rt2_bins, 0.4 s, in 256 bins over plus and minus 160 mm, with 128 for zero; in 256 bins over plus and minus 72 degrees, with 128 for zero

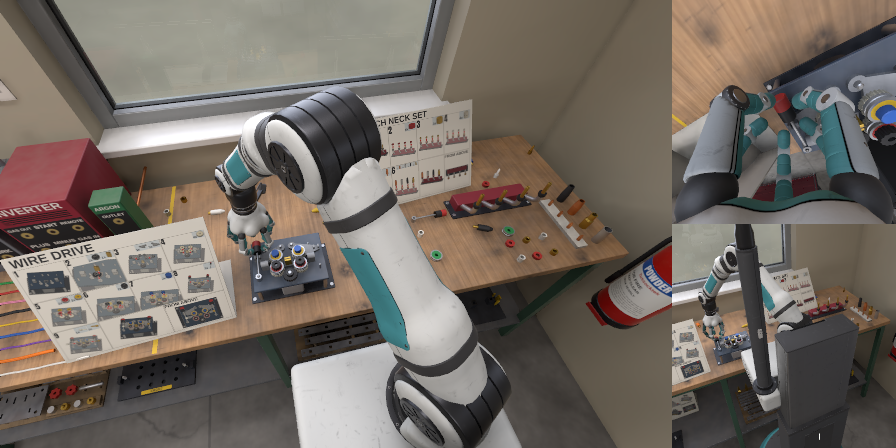R 552 277 963, 0 3 -100, -99 -15 -1, 43, tips 0 -30 147, 28 -9 147, 17 23 147, -17 24 147, -29 -9 147. Base. Camera 16 172 1702, 59 -14 -80, -23 -97 0

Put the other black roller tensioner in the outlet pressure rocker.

0 133 71 143 127 129 109 220 128 132 126 122 130 125 124 124 126 131 123 125 134 130 125 128 128 128
